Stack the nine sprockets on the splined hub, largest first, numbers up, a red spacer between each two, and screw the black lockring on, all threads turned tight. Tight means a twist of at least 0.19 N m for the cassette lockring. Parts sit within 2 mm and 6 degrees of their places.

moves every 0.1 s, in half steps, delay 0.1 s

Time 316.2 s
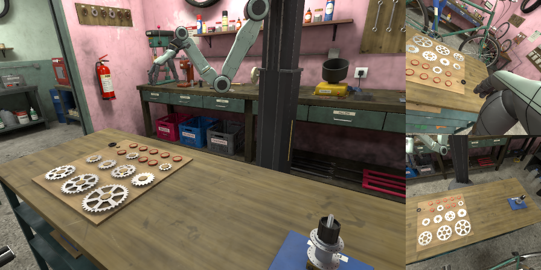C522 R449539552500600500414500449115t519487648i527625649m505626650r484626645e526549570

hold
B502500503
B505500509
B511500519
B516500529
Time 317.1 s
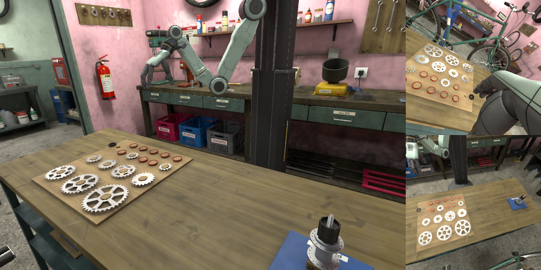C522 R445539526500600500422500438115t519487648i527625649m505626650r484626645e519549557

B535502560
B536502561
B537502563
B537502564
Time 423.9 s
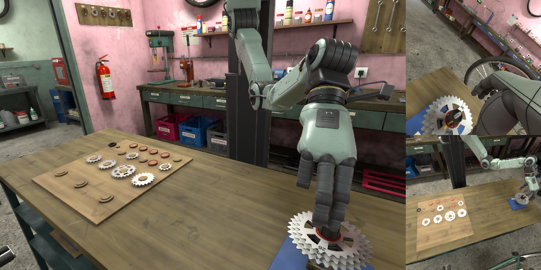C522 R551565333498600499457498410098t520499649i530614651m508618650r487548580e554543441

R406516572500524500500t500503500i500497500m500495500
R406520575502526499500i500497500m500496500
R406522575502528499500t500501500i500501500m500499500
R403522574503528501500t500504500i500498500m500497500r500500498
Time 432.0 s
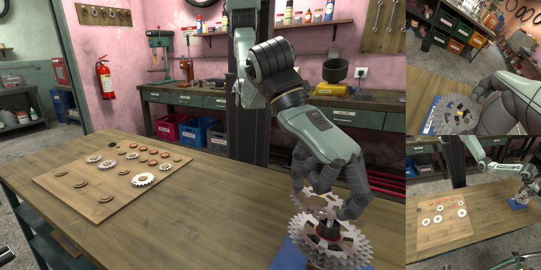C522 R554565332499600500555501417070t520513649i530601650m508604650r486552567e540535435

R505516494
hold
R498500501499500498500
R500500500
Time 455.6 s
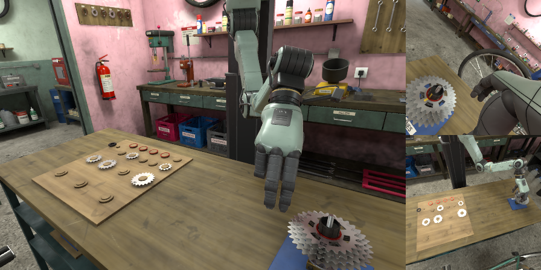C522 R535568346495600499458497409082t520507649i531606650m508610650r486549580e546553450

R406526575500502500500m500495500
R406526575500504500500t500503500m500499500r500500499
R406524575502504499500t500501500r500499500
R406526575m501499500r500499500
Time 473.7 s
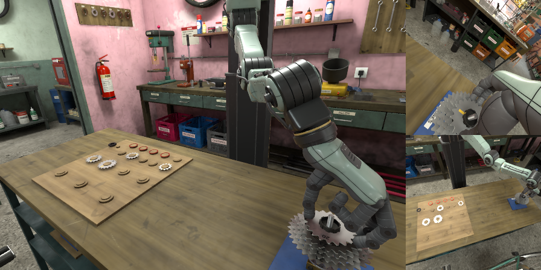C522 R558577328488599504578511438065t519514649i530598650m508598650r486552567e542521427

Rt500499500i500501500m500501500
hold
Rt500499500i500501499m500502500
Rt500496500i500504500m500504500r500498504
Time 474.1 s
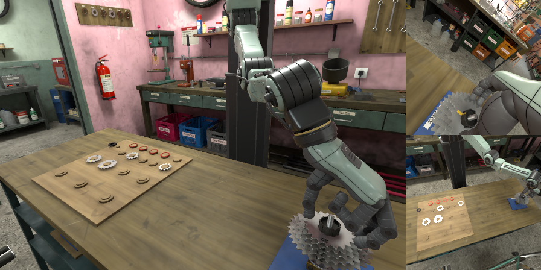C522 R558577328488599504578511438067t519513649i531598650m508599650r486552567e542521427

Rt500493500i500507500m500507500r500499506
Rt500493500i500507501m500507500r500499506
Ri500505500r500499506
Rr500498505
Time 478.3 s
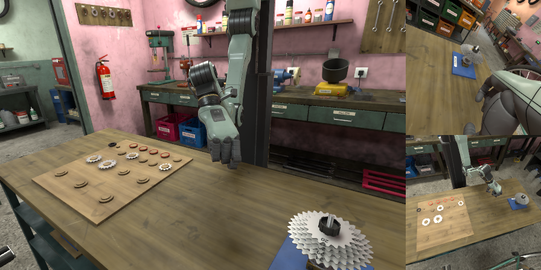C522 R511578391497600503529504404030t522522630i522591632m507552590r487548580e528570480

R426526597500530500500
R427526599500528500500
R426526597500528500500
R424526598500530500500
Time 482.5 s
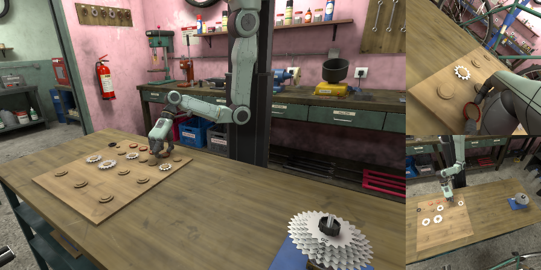C522 R453609469499600498452498413020t522529629i523583630m508552585r487548575e543579518

Rm500500498r500501498
R500500500
R500494500
R500484500
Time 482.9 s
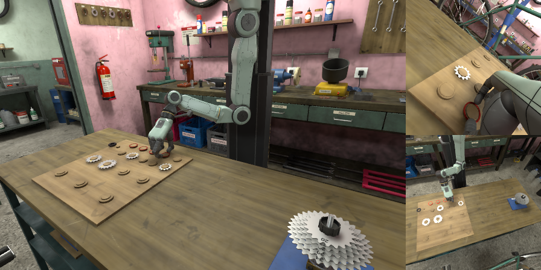C522 R453609469499600498452498413020t522529629i523583631m508552582r486550572e543579518

R502466496
R510452486
R529452461
R548458433
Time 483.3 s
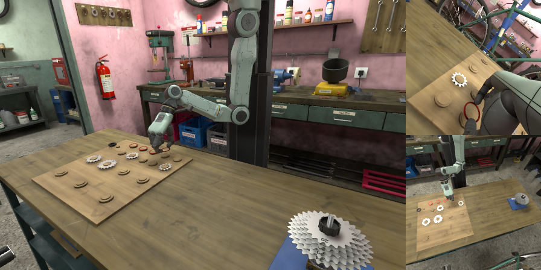C522 R454601466499600498451498413020t522529629i523583631m508552582r486550572e541579518

R563468415
R567476407500502500500
R567480407
R567480410
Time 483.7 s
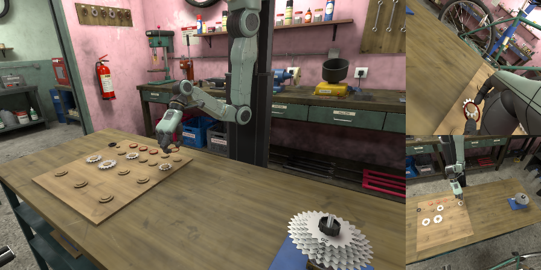C522 R468594448498600499451499413020t522529629i523583631m508552582r486550572e543579517

R569480409497500499500
R567478407
R569478406
R569478406
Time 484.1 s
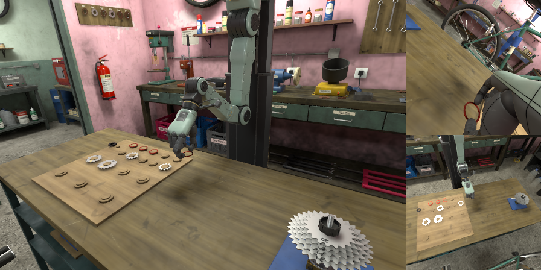C522 R483590427498600499450498413020t522529629i523583631m508552582r486550572e542579513

R570478404496502498500
R571478402
R572478404
R571478405
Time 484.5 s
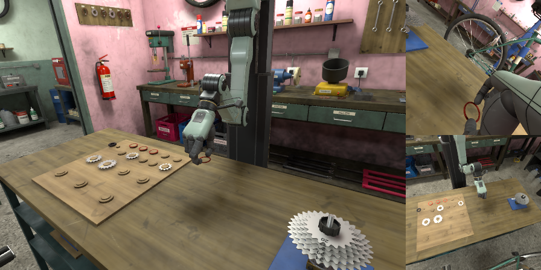C522 R499585406499600498449497414020t522529629i523583631m508552582r486550572e539578502

R570478404
R570478404499502498500
R571478405
R571478405
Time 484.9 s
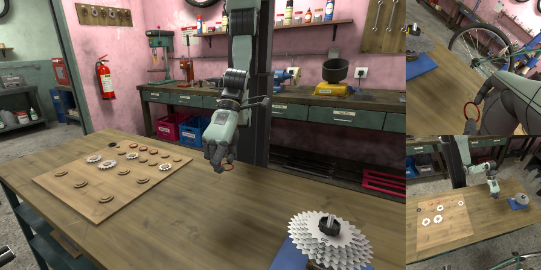C522 R515580384499600498448498415020t522529629i523583631m508552582r486550572e540573485

R571476405
R571476402497500499500
R570478404
R570478404
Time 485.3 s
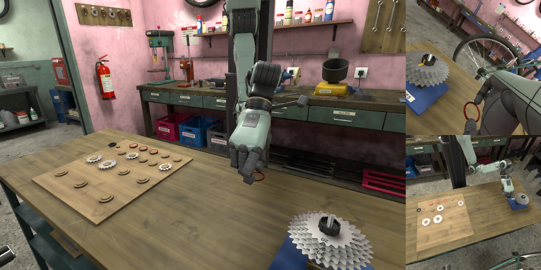C522 R531575363499600498448498415020t522529629i523583631m508552582r486550572e544565467

R570478404497502499500
R571480405
R567484407
R562488414
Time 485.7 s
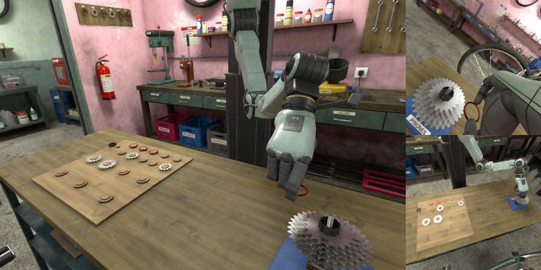C522 R547571342499600498447498415020t522529629i523583631m508552582r486550572e552553450

R545504438
R522520465496500501500
R506522488
hold
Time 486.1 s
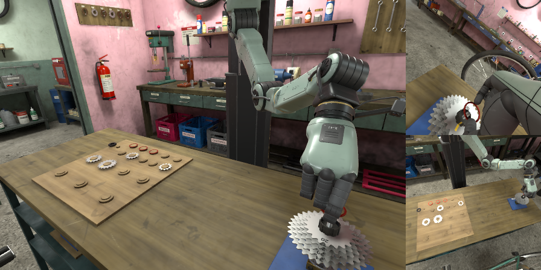C522 R556572330499600497447497415020t522529629i523583631m508552582r486550572e557542441

R496504501
R497502499500500500500
hold
hold
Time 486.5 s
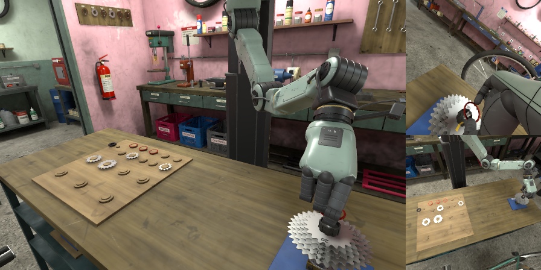C522 R555573330499600496447496415020t522529629i523583631m508552582r486550572e557543441

R498502501502500499500
R497508499504500499500
R498516497509500499500
R499522496513500498500
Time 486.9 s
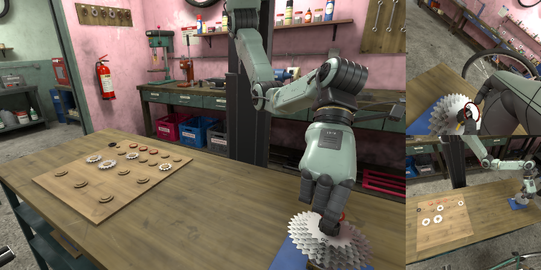C522 R555575330499600499447499415020t522529629i523583631m508552582r486550572e557542441

R499520496513500498500
R499514498511500498500
R500508500
R501504502
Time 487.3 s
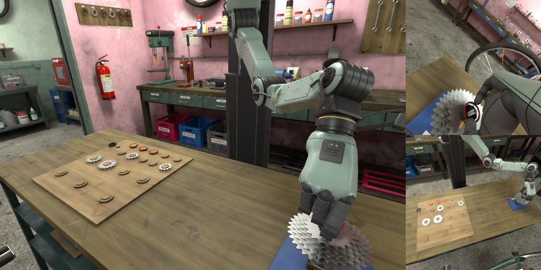C522 R555578329501600507447507416020t522529629i523583631m508552582r486550572e557537437

R502502503
R502502503
R502502503497500502500
R503502505493500505500
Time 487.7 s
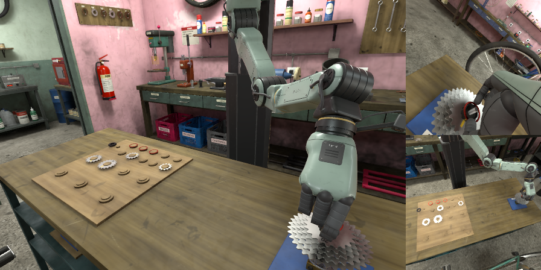C522 R555579330501600507447507416020t523529629i523583631m508552582r486550572e557537437

R502502503492500506500
R502502503492500506500
R499504503493500505500
R499504498
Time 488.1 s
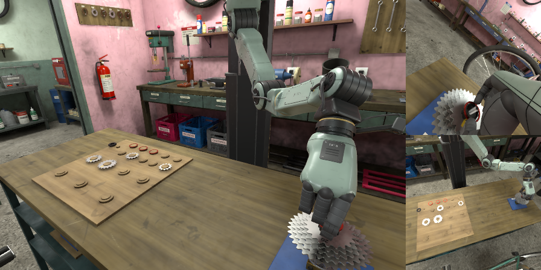C522 R555580330497600501447499415019t523530628i522583631m508552582r486550572e558541440

Ri501494498m500500499
hold
hold
R498506501
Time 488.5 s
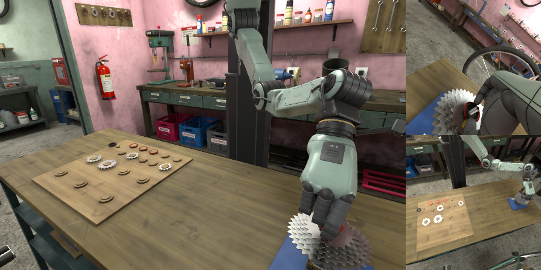C522 R555580330496600501447498415020t523529629i523583631m508552581r486550572e558542440

R498512501m500501499r500501499
R500514500
R500512500
hold
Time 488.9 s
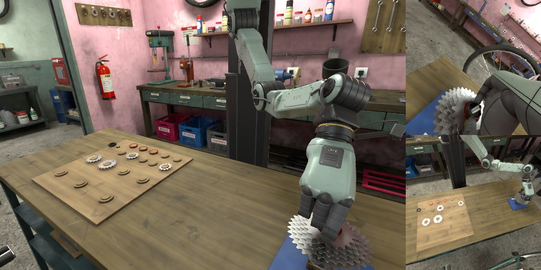C522 R555582330496600501447499415020t523529629i523583631m508553580r486551571e558542441

R500502500
hold
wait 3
R500504500
hold
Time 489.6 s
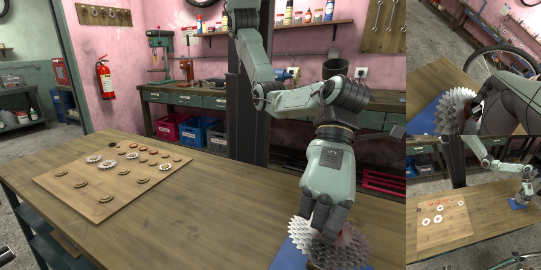C522 R555583330496600500447498415020t523529629i523583631m508553580r486551571e558542441

hold
Ri501496499m500500501r500500501
Rt500501500i500499500m500500501r500500501
Rt500499500i500501500m500500499r500500499
Rm500500499r500500499
Rt500498500
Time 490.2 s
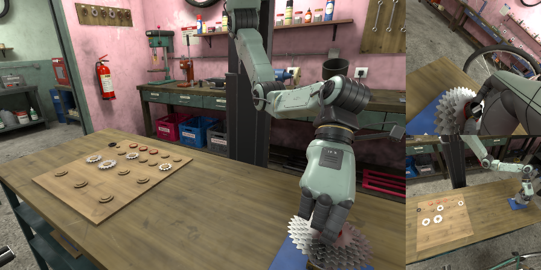C522 R555583330496600500447498415020t523529629i523583630m508553581r486551572e558542441

Ri500502500
Rt500497500i499504500
Ri499504501
R500500500t500497500
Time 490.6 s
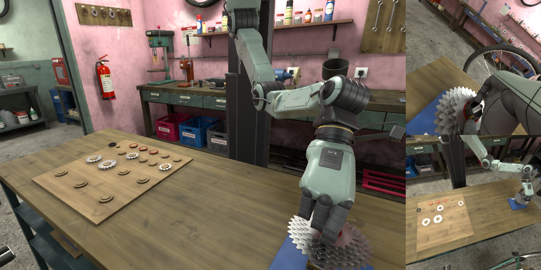C522 R555583330496600500447498415022t523527629i523584630m508553580r486551571e558542441

R498494501i499503501
R498484501t500500501
R500466500t500501500i500501500m500500502r500499502
R502450499t500502500i500499500m500499506r500499505
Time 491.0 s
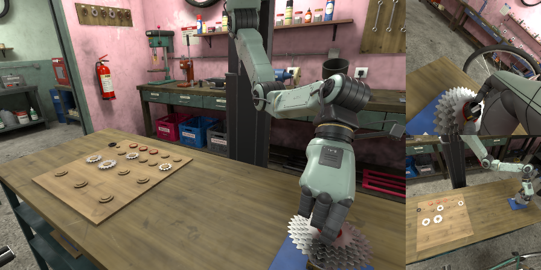C522 R555582330496600501447499415027t523524629i522588631m508553580r486551571e558542441

R500444500m500500507r500499506
R500446500m500499506r500499505
R499460498m500500504r500499504
R499476498
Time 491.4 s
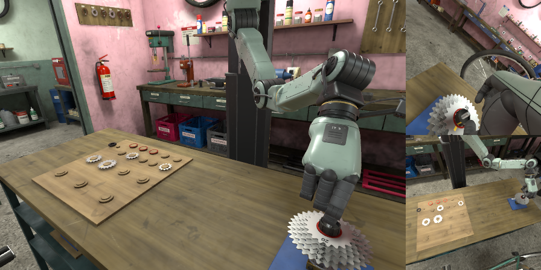C522 R555570330496600500447498415025t523526629i522587631m508553587r487549577e558540439

R500488500
hold
hold
hold
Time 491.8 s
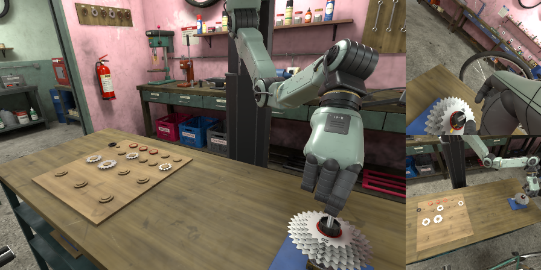C522 R555567330496600501447498415024t523526629i522587631m508553589r487548579e558538438

Rt500499501i500501502m500500501
Rt500494510i500509512m499501514
Rt501480518i503523518m498511537
Rt500470517i503532514m499545554
Rt500469508i506526505m501569543
Rt497482501i507512500m502550521
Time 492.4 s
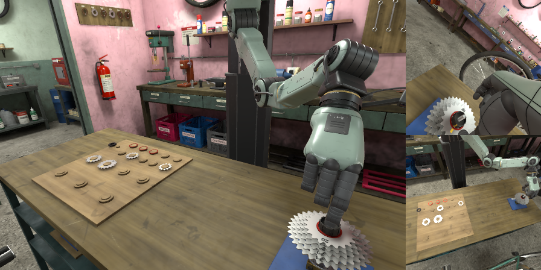C522 R555567330496600501447498415064t523507647i524612649m506566630r487548579e558538438

Rt497493499i505503500m502528502
Rt497497499i503501500m501512499
hold
Rm500504500
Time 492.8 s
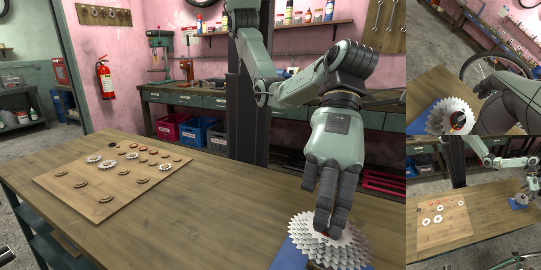C522 R555567330496600501447498415115t520488648i530625649m508622650r487548579e558538438

hold
R493496505t500508501i500497501m500496500
R484488511t500511501i500493501m500492500
R463488528500504500500t500513501i500490501m500490500
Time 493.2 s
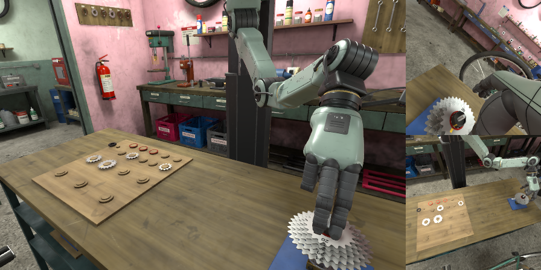C522 R555567330496600501447498415115t519489648i531625649m508625650r487548579e558539438

R436498549500514500500t500511500i500490500m500490500
R416510565500522500500t500510500i500490499m500490500
R408514571500526500500t500510500i500490500m500489500
R405518573502528499500i500490500m500489500
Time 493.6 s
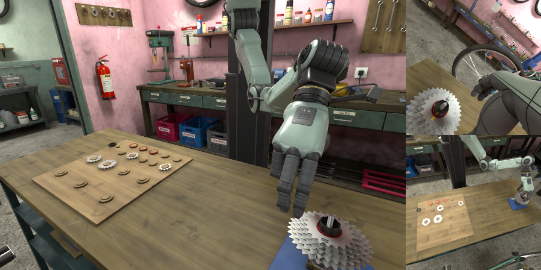C522 R542566340496600500439498421087t520505649i531611650m508612650r487548579e553546444

R403518574502530499500t500505500i500495500m500490500
R403518574500530500500t500503500i500496500m500495500
R403518574501530502500t500503500i500496500m500497500
R403520574503530501500i500498500
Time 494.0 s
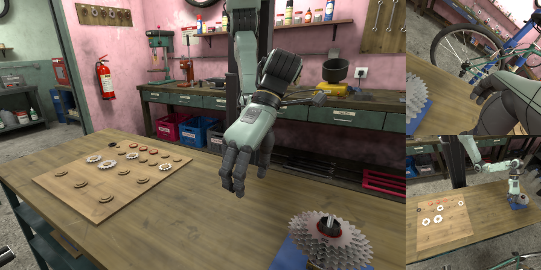C522 R521570356497600500423498436069t520512649i531602650m508599650r487548579e545556453

R403520574503530501500t500499500
R403518574501530502500t499500500
R402518573500530500500t500504500i500497500m500497500r500500499
R403518574500530500500t500501500i500499500m500499500r500500501
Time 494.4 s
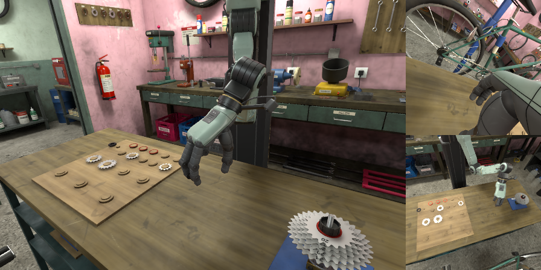C522 R502573370498600501412498452067t520513649i531600650m508598650r487548579e538562462

R403518574501530502500t500502500i500499500m500499500r500500501
R405518573501530502500t500499500m500501500
R405518573503530501500
R405518573501530502500
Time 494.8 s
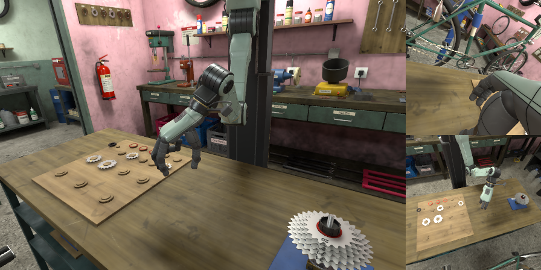C522 R481577387498600501404498473063t519515649i531598650m508597650r487548580e531565470

R403518574501528502500
R403518574500528500500
R405518573500530500500
R405518573501530502500
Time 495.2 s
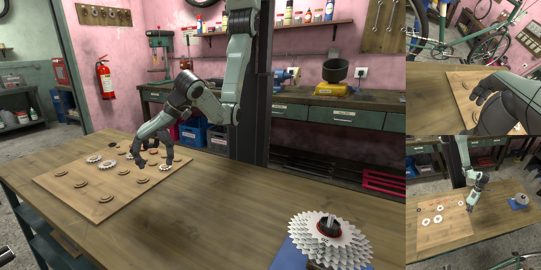C522 R459581403499600502400499495064t519515649i531598650m508598650r487548580e523567476

R405518573501530502500
R405516573499530503500
R405516573499528503500
R405518573501528502500
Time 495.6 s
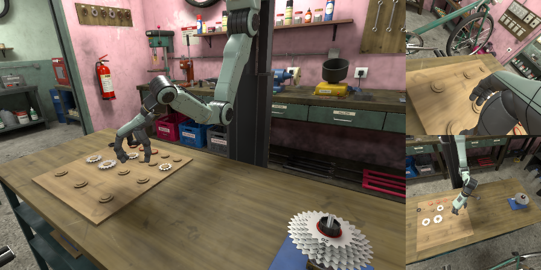C522 R436586422499600501402499521064t519515649i531598650m508598650r487548580e515566479

R405518570501530502500
R405516570501530502500
R403516571499528503500
R408520571499528503500
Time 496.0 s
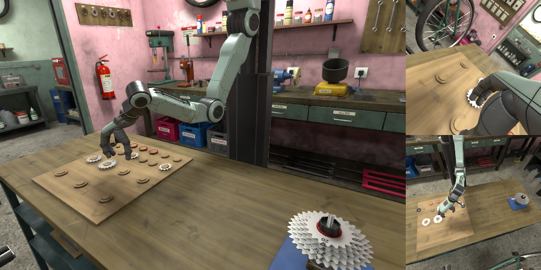C522 R414590438500600502410499543064t519515649i531598650m508598650r487548580e504562482

R416528565499526503500
R435532547501520502500
R465536524501510502500
R489528505
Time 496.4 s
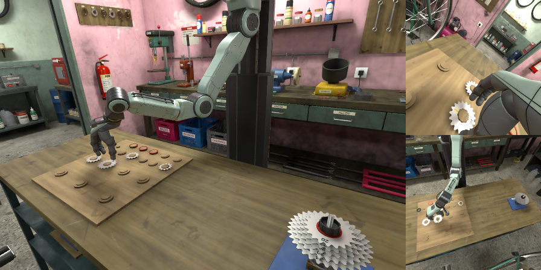C522 R396596452500600502419499559064t519515649i531598650m508598650r487548580e493557483

R500512500
hold
hold
hold
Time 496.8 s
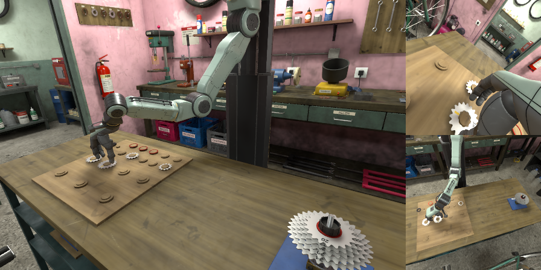C522 R395600453499600502420498560064t519515649i531598650m508598650r487548580e493557484

hold
hold
R501498497
hold
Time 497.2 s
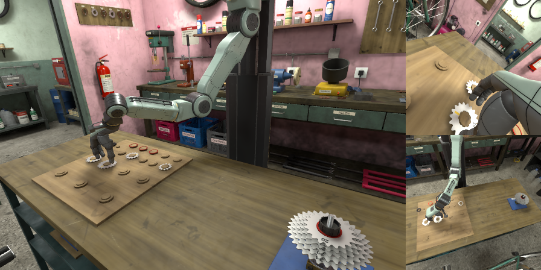C522 R395600453499600502420498560064t519515649i531598650m508598650r487548580e493557484

hold
hold
R500504500500502500500
R500510500
R500516500500502500500
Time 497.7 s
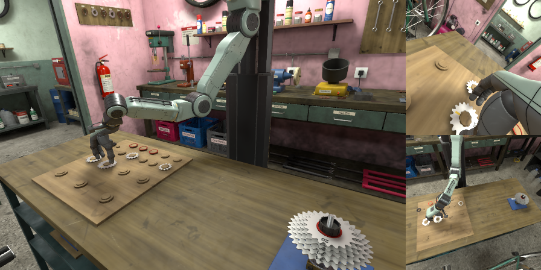C522 R395600453499600502420498560064t519515649i531598650m508598650r487548580e493557484

R503520501
R502518499
R500512500
hold
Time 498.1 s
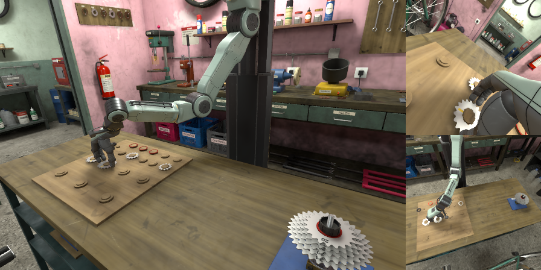C522 R395604453499600502421498561064t519515649i531598650m508598650r487548580e493557484

hold
R500502500
hold
Rt500502500i500498500m500498500
Rt500505500i500495500m500495500
hold
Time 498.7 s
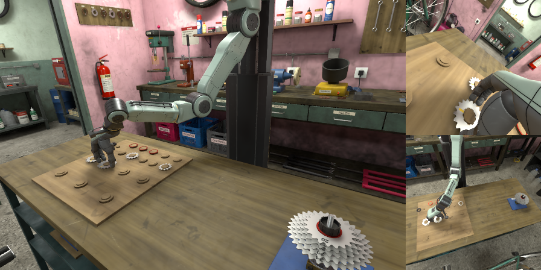C522 R395604453499600502421498561064t519515649i531598650m508597650r487548580e493557484

Ri500495500m500501500
Rt500505500i500495500
hold
hold
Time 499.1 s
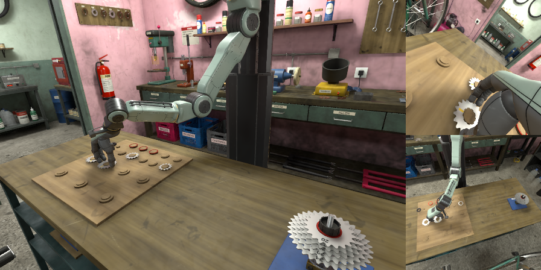C522 R395604453499600502421498561058t519517649i531592650m508597650r487548580e493557484

Rt500505500i500499500
hold
Rt500500499
Rt501504499i499496499m500497499r500500499
Rt501509499i499494499m500495499r500500496
Rt501513499i499492499m500494499
Rt501511499r500500496
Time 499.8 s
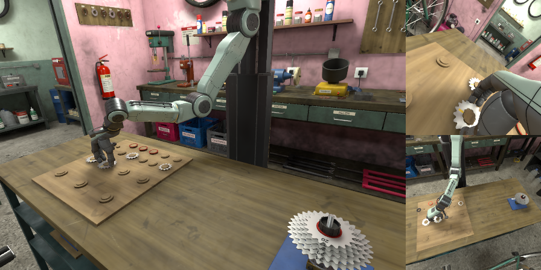C522 R395604453499600502421498561053t519521648i531591650m508595649r487548578e493557484

Rr500500497
R500504500500500500500r500500497
Rr500500497
Rr500501497
